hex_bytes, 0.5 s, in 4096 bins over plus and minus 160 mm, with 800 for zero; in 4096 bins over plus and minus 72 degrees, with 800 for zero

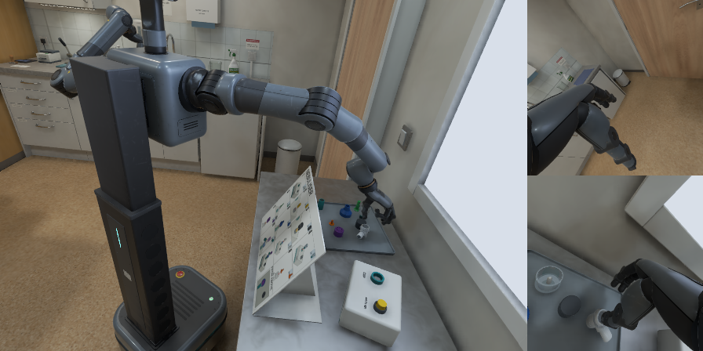R 467 625 823, 0 100 -2, 97 -1 -24, 50, tips 17 13 124, 27 80 125, 6 80 125, -13 40 67. L -536 262 1433, 0 100 0, -59 0 -81, 96, tips 17 13 122, 29 -106 123, 6 -107 125, -18 -107 121. Base. Camera 1526, 4 50 86, 100 -8 0

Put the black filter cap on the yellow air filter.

A8D6E899A80880B6A679E800800800800800800800800800800800800800800800800800800000800800800800800800800800800800800800800800800
